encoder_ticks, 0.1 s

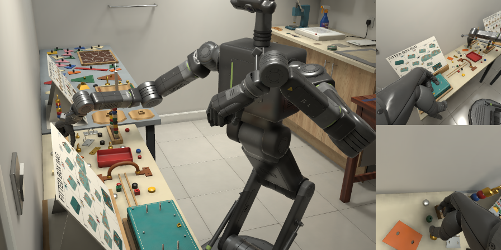R joints 34 44 -14 68 11 -83 64, 504 -590 52, -3 -2 -100, 34 -94 0, 29, tips 15 16 124, 15 78 126, 6 43 74, -10 41 66, -22 39 59. L joints 75 52 -39 99 103 -91 15, 431 202 375, -27 -28 -92, -76 65 3, 29, tips 15 -16 124, 15 -78 125, 6 -44 74, -10 -41 66, -22 -39 59. Torso joints 344. Base. Camera 1232 872 826, -64 -65 -41, -71 70 1
2439,2554,1885,2824,2172,1101,2773,29,15,16,124,15,78,126,6,43,74,-10,41,66,-22,39,59,2896,2640,1609,3175,3220,1008,2213,29,15,-16,124,15,-78,125,6,-44,74,-10,-41,66,-22,-39,59,344,0,0,2048

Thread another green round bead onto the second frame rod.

2433,2546,1882,2809,2166,1119,2779,22,15,21,124,15,71,126,6,44,74,-10,41,66,-21,39,58,2896,2640,1609,3175,3220,1008,2213,30,15,-16,124,15,-77,125,6,-43,74,-10,-41,65,-21,-39,59,344,0,0,2048
